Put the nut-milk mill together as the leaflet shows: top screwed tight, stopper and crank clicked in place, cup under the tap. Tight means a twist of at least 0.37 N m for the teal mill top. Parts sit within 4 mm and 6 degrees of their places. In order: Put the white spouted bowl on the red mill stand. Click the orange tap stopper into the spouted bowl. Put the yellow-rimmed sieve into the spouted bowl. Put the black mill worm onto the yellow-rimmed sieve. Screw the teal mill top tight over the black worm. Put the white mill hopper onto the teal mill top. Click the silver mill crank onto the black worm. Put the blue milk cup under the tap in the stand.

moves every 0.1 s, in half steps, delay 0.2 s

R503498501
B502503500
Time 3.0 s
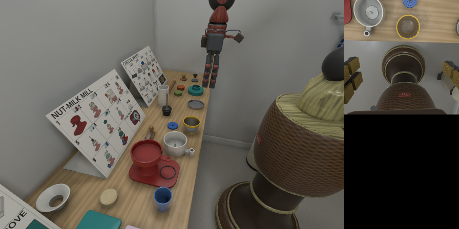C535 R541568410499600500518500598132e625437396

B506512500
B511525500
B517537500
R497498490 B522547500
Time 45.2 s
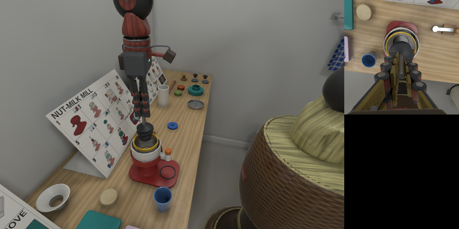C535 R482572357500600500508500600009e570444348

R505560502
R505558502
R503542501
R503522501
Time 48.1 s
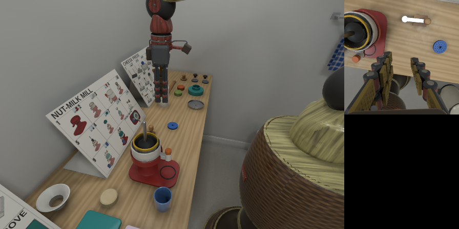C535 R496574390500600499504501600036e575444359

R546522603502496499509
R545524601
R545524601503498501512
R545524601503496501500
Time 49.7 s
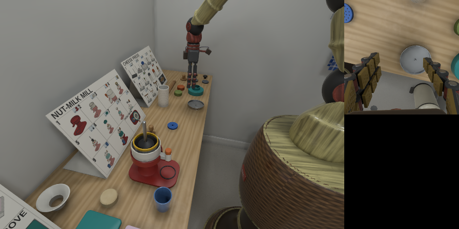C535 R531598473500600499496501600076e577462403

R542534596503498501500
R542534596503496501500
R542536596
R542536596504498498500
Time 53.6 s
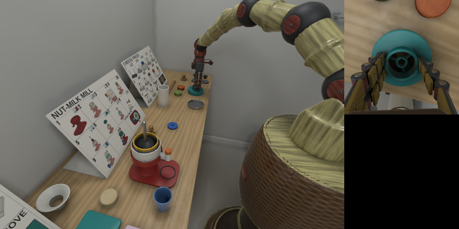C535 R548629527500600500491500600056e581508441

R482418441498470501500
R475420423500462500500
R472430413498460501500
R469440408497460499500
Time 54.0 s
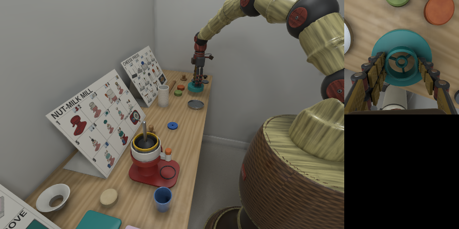C535 R546617521500600501478499598056e581496436

R469444408497462499500
R467448404497462499500
R466450402497460499500
R466452402498460501500
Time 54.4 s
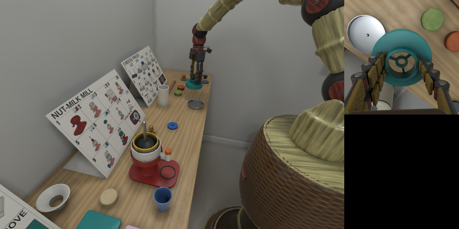C535 R540605504500600501452499588056e579479423

R467452400498460501500
R467454400497462499500
R467456400497462499500
R465458401497460499500
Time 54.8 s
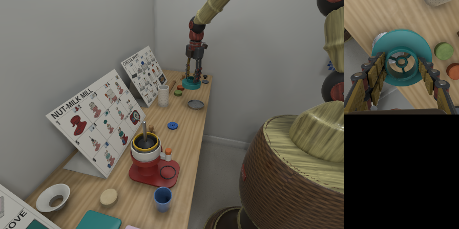C535 R533596484500600501430499571056e578466409

R465458401498460501500
R466458398498460501500
R466460398498460501500
R466460398497462499500
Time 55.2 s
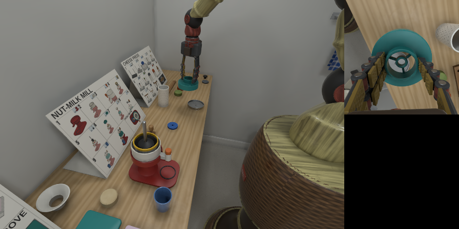C535 R526588464500600501413500549056e578457396

R464462399497462499500
R464462399497460499500
R466462398498460501500
R466462398498460501500
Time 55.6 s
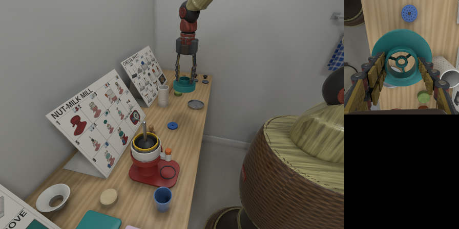C535 R519580444500600501403500524056e579450383

R466464398498462501500
R464464399497462499500
R463464397498460501500
R463466397498460501500
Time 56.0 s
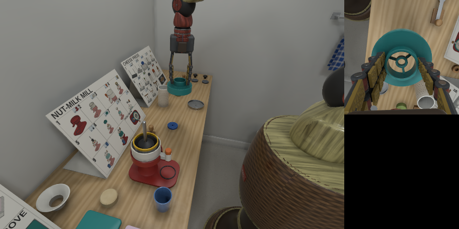C535 R512574423500600501400500496056e581445371

R463466397498460501500
R465468396497462499500
R465470396497462499500
R463472397497460499500
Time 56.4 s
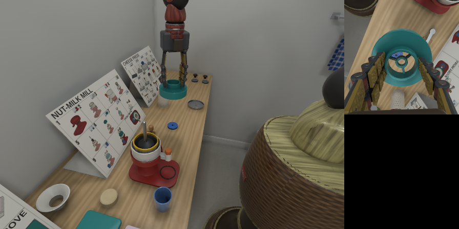C535 R504567403500600501405500469056e583441361

R463472397498460501500
R463478397496460502500
R463486397496462502500
R463500397497462499500
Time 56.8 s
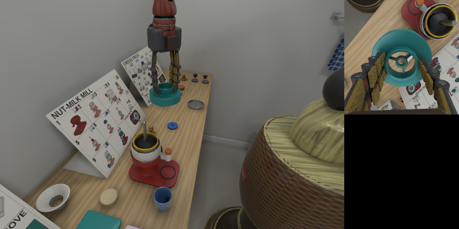C535 R497562382501600501417501444056e583440354

R466512402498462501500
R472520422498468501500
R482518444498478501500
R490510473498488501500
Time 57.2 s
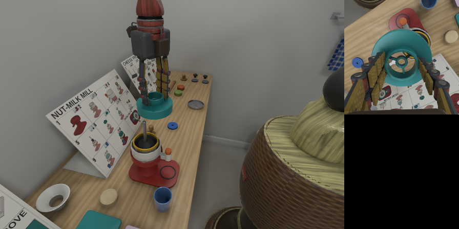C535 R489562361500600501435501424056e580441348

R498502492
hold
hold
hold
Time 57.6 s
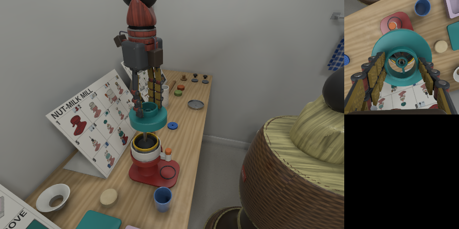C535 R486565353500600501444501417056e577442346

hold
hold
R502496504
hold
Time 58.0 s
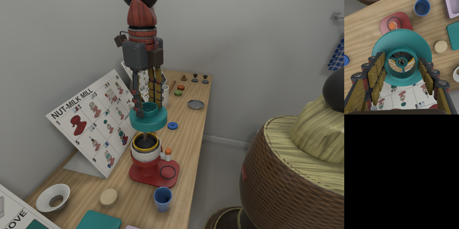C535 R486565353500600501444500417056e577442346

hold
R504496503
hold
R498500505
R490508510
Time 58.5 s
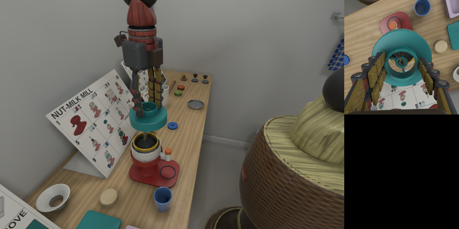C535 R486565354500600501444500417056e577442346

R482520514
R480526518
R487536514
R495544507
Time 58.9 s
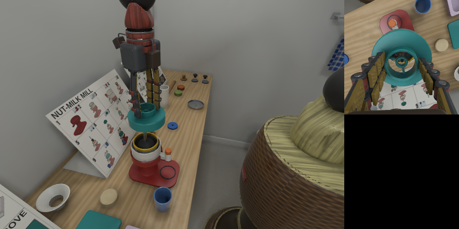C535 R484567355500600501444501417056e574443347

R501560502
R503576501
R503582501498500501500
R504574503
